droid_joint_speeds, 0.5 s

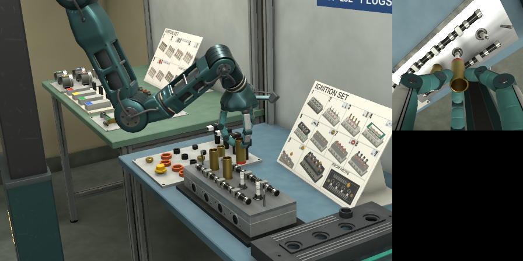R joints 34 13 114 34 -101 136, 429 -158 204, 0 1 -100, -91 -42 0, 20, tips 0 -16 152, 17 10 152, -17 10 152. Torso joints 845. Base. Camera -204 -1389 715, 36 87 -33, 92 -40 -6

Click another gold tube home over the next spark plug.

[-0.07, -0.03, -0.12, -0.11, 0.12, -0.06, 0.96, 0.000, 0.000, 0.000, 0.000, 0.000, 0.000, 0.000, 0.000, 0.000, 0.000, 0.000, 0.000, 0.000]
